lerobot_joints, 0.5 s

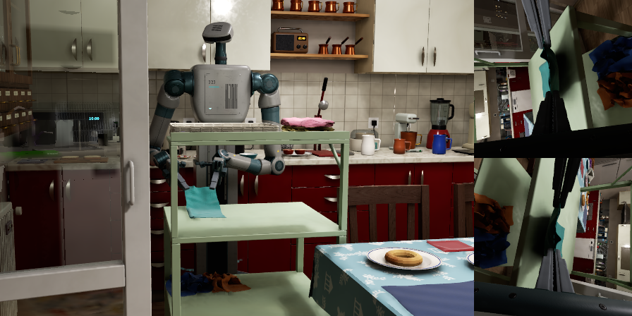R joints -32 16 2 128 -140 34 -109, 426 -222 877, 83 37 -42, 45 0 89, 2. L joints -1 9 -66 115 -46 -62 -27, 425 -103 875, 85 -30 -44, -46 -1 -89, 2. Torso joints 840. Base. Camera 2793 -468 1301, -97 20 -12, 20 98 1
{"right_j1.pos": -32.4, "right_j2.pos": 15.6, "right_j3.pos": 1.9, "right_j4.pos": 128.2, "right_j5.pos": -139.6, "right_j6.pos": 33.7, "right_j7.pos": -108.7, "right_grip.pos": 2, "left_j1.pos": -1.3, "left_j2.pos": 9.5, "left_j3.pos": -65.7, "left_j4.pos": 115.1, "left_j5.pos": -45.7, "left_j6.pos": -62.1, "left_j7.pos": -27.5, "left_grip.pos": 2, "t1.pos": 839.7, "forward.pos": 0.0, "left.pos": 0.0, "turn_left.pos": 0.0}

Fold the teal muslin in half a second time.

{"right_j1.pos": -15.9, "right_j2.pos": 15.6, "right_j3.pos": 5.5, "right_j4.pos": 140.8, "right_j5.pos": -145.8, "right_j6.pos": 80.8, "right_j7.pos": -84.6, "right_grip.pos": 0, "left_j1.pos": 7.2, "left_j2.pos": 1.8, "left_j3.pos": -57.3, "left_j4.pos": 126.4, "left_j5.pos": -15.8, "left_j6.pos": -90.0, "left_j7.pos": -42.4, "left_grip.pos": 0, "t1.pos": 839.8, "forward.pos": 0.0, "left.pos": 0.1, "turn_left.pos": 0.0}
